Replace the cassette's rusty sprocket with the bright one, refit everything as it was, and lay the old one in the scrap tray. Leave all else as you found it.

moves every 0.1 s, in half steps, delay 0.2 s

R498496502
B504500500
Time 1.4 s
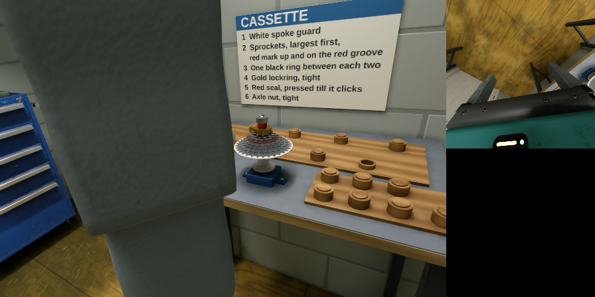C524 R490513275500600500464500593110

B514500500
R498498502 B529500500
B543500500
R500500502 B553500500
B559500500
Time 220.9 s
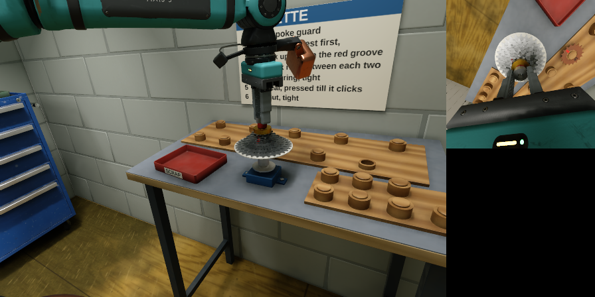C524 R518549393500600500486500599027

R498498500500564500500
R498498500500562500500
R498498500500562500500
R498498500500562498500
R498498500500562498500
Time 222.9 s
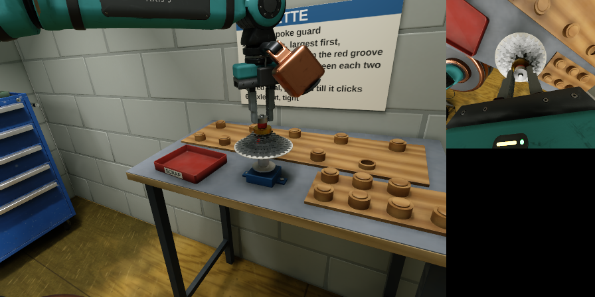C524 R518549393500600500600500510027

hold
hold
R498496498500500500540
R498496498500500498540
R498488498500500498540
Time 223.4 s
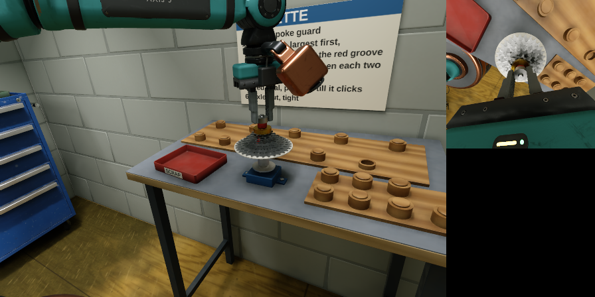C524 R518549393500600500597500526026

R498480500500500500537
R498462500500500500500
R500448502500496500500
R497444512500472500500
R496458528500444500500
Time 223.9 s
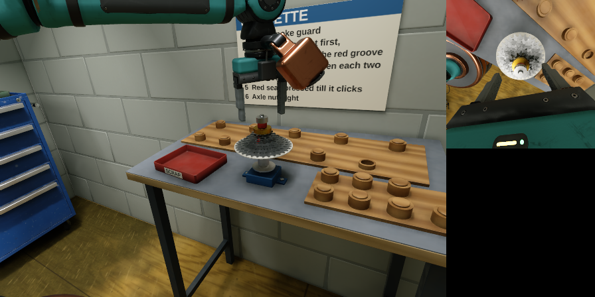C524 R518543393500600500597500526085

R494490556500410500500
R492520580500390500500
R491556604500378500500
R490582616500376500500
R490598620502374500500
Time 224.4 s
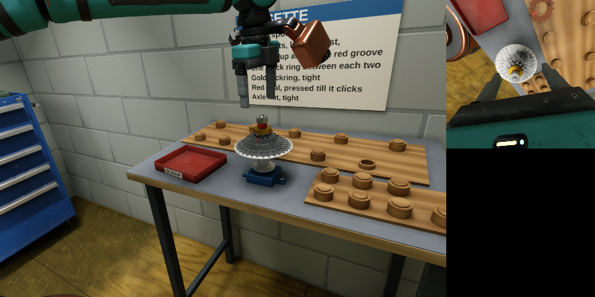C524 R517543407500600499559501581085

R490604618502374500500
R491604606502374500500
R492598590502378500500
R494584564502392500500
R495568540502412500500
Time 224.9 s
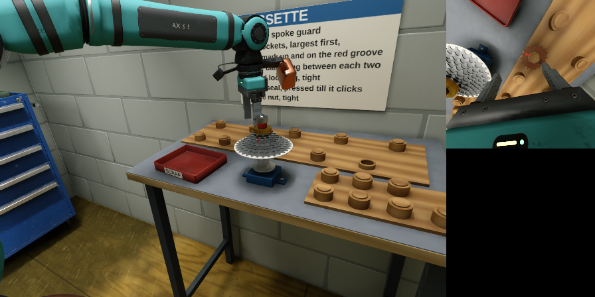C524 R515566432500600499464501593085

R497548520502446500500
R498528506
R500514500
hold
hold
